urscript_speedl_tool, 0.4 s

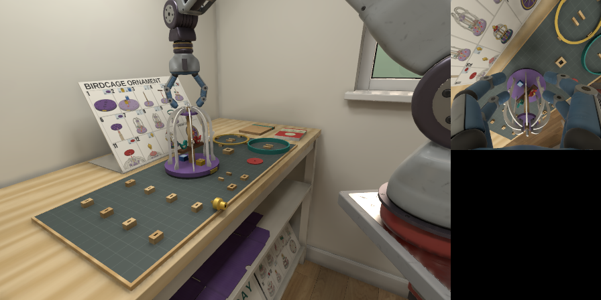R -125 115 799, 0 100 0, 98 0 18, 60, tips 19 -39 142, 18 37 143, -18 37 143, -18 -37 143. Base. Camera 1105, -1 33 95, 100 2 0

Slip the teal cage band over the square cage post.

speedl(in_tool([0.000, 0.000, 0.000, 0.00, 0.00, 0.00]), a=5)
rq_move(0)
set_thumb([0.000, -0.077, -0.031])
set_index([0.000, 0.082, -0.033])
set_middle([0.000, 0.080, -0.034])
set_ring([0.000, -0.082, -0.034])
set_base([0.000, 0.000, 0.000])
